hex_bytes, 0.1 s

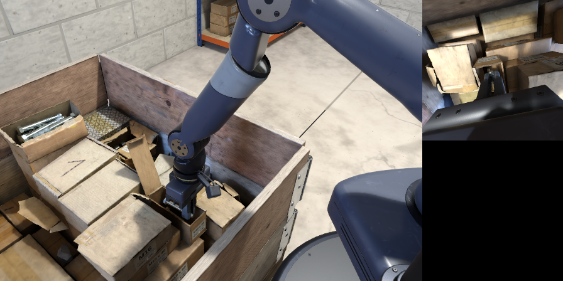R -49 653 524, -4 100 -4, -54 -6 -84, 9. Camera 884, 1 63 77, 100 -1 0

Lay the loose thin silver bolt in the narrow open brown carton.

80C7FA8AB800800800FFF
